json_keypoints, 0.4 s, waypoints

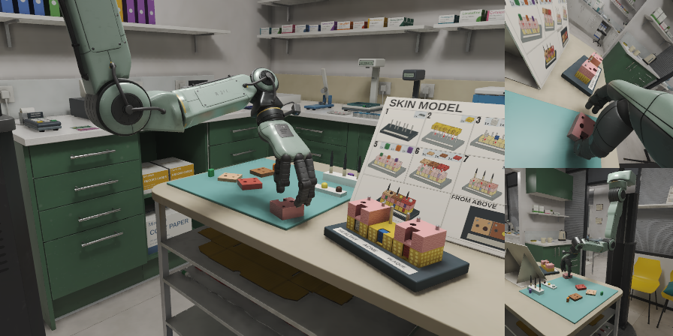R 454 -191 59, 0 1 -100, -36 -93 0, 73, tips 19 10 149, 31 102 150, 8 102 150, -13 48 79. Base. Camera -218 -681 347, 71 65 -27, 67 -74 1
{"arm": {"points": [454.2, -191.8, 179.5, 470.8, -147.9, 59.7, 437.6, -234.5, 59.3], "thumb": [19.3, 9.9, 148.6], "index": [30.6, 101.7, 150.2], "middle": [7.8, 101.8, 150.2], "ring": [-13.3, 48.5, 79.4]}, "base": [0.0, 0.0, 0.000]}

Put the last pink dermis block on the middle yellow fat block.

{"arm": {"points": [454.4, -191.9, 164.7, 469.2, -152.2, 44.9, 439.7, -230.2, 44.5], "thumb": [19.3, 14.9, 148.6], "index": [30.6, 97.7, 150.2], "middle": [7.8, 96.8, 150.2], "ring": [-13.3, 48.5, 79.5]}}
